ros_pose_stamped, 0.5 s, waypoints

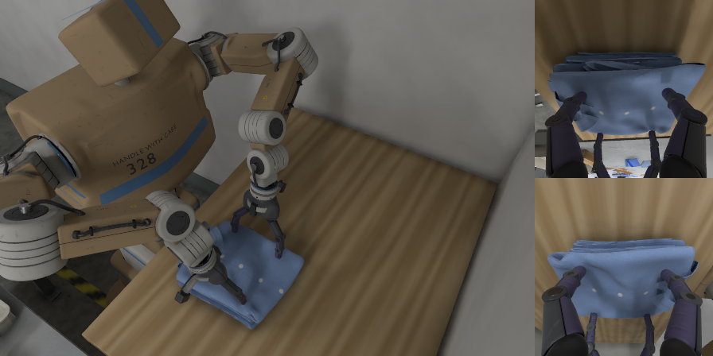R 397 -142 892, -1 19 -98, -100 -4 0, 112, tips 0 -65 146, 0 64 147. L 392 0 892, 1 -24 -97, 100 4 0, 112, tips 0 65 146, 0 -64 147. Base. Camera 768 -428 1744, -42 53 -74, 80 60 -2
right_pose: {position: {x: 0.3965, y: -0.1419, z: 0.8916}, orientation: {x: -0.719, y: 0.688, z: 0.072, w: 0.066}}
right_gripper: {position: 0.1121}
right_thumb: {thumb_x: 0.0000, thumb_y: -0.0648, thumb_z: 0.1465}
right_index: {index_x: 0.0000, index_y: 0.0639, index_z: 0.1467}
left_pose: {position: {x: 0.3917, y: -0.0002, z: 0.8924}, orientation: {x: 0.688, y: 0.715, z: -0.084, w: 0.089}}
left_gripper: {position: 0.1122}
left_thumb: {thumb_x: 0.0000, thumb_y: 0.0651, thumb_z: 0.1460}
left_index: {index_x: 0.0000, index_y: -0.0637, index_z: 0.1466}
base: {forward: 0.0000, left: 0.0000, turn_left: 0.000}

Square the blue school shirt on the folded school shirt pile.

right_pose: {position: {x: 0.4009, y: -0.1411, z: 0.8776}, orientation: {x: -0.719, y: 0.688, z: 0.071, w: 0.066}}
right_gripper: {position: 0.1131}
right_thumb: {thumb_x: 0.0000, thumb_y: -0.0654, thumb_z: 0.1464}
right_index: {index_x: 0.0000, index_y: 0.0637, index_z: 0.1464}
left_pose: {position: {x: 0.3961, y: 0.0007, z: 0.8784}, orientation: {x: 0.686, y: 0.718, z: -0.080, w: 0.089}}
left_gripper: {position: 0.1120}
left_thumb: {thumb_x: 0.0000, thumb_y: 0.0649, thumb_z: 0.1463}
left_index: {index_x: 0.0000, index_y: -0.0644, index_z: 0.1470}
